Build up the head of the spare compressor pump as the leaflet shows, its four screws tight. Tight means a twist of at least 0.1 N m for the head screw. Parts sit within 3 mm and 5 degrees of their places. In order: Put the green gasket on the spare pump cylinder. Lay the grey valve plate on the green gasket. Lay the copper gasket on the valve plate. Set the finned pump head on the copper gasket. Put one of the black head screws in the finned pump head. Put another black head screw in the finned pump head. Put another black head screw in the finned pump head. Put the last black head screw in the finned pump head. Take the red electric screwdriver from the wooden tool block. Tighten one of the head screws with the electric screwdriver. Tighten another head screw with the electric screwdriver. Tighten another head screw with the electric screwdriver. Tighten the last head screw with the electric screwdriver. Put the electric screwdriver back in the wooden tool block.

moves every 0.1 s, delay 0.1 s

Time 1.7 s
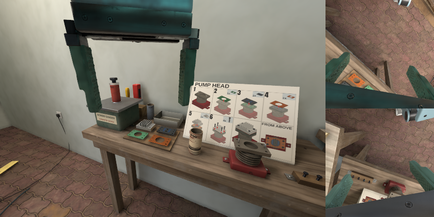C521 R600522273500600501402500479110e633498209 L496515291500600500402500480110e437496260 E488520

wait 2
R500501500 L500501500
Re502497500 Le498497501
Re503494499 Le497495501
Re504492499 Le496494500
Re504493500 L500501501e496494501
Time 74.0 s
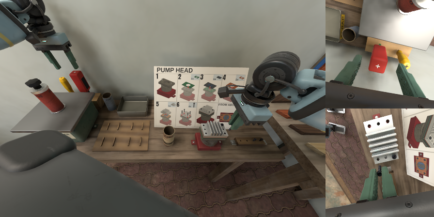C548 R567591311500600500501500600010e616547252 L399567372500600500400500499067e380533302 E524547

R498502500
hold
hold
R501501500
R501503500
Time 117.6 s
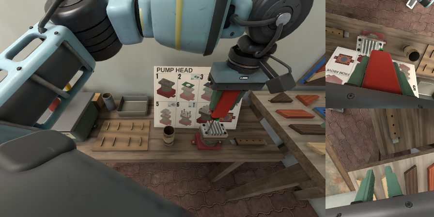C548 R630578297500600500502500600022e634541223 L546565311500600499400500502042e471516319 E524547

L500508502
hold
L500508500
L498508502
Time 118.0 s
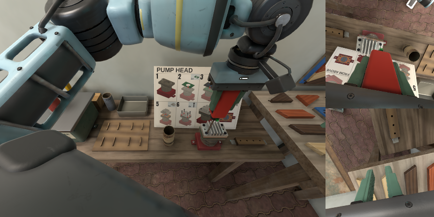C548 R630578297500600500502500600022e635541223 L546566311499600499400499502042e471516319 E524547

hold
L501508501
hold
L498508501
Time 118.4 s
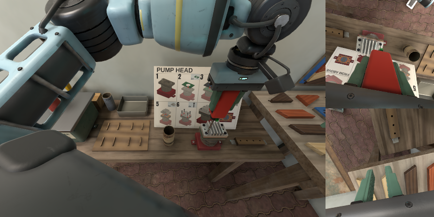C548 R630578297500600500502500600022e634541223 L546566311499600499400500502042e471516319 E524547

L500509502
hold
hold
hold
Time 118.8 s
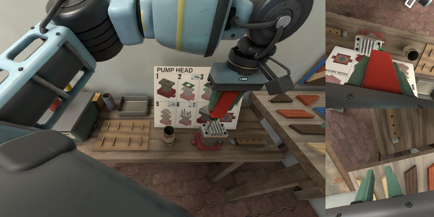C548 R630578297500600500502500600022e635541223 L546566311499600501400499502042e471516319 E524547

L501508501
hold
hold
hold
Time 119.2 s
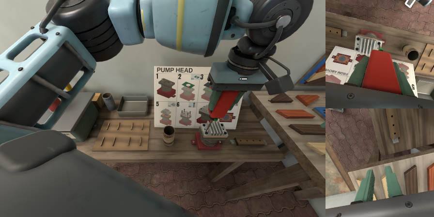C548 R630578297500600500502500600022e635541223 L546566311499600501400499502042e471516319 E524547

hold
hold
hold
hold
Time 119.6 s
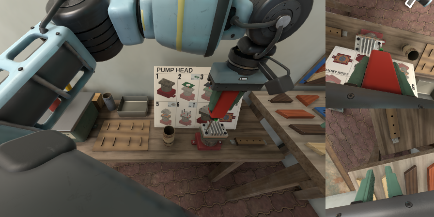C548 R630578297500600500502500600022e635541223 L546566311499600501400499502042e471516319 E524547

hold
hold
hold
hold
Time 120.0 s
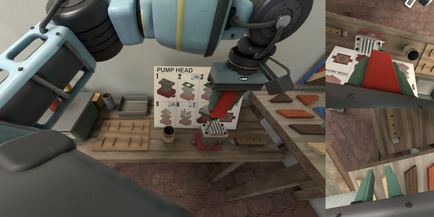C548 R630578297500600500502500600022e635541223 L546566311499600501400499502042e471516319 E524547

L501509500
hold
hold
L501508500
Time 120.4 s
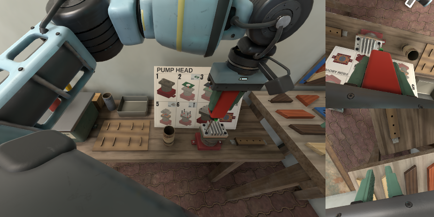C548 R630578297500600500502500600022e635541223 L546566311499600501400499502042e471516319 E524547

hold
hold
hold
hold
